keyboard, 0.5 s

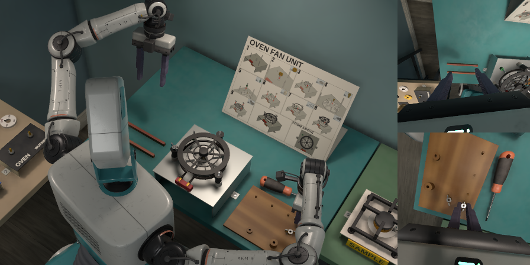R 323 1535 878, 0 100 0, 42 0 91, 15. L -145 1362 1298, -10 97 -24, 93 0 -37, 70. Base. Camera 2419, 1 79 62, 100 -1 0

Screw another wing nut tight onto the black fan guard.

R> x15
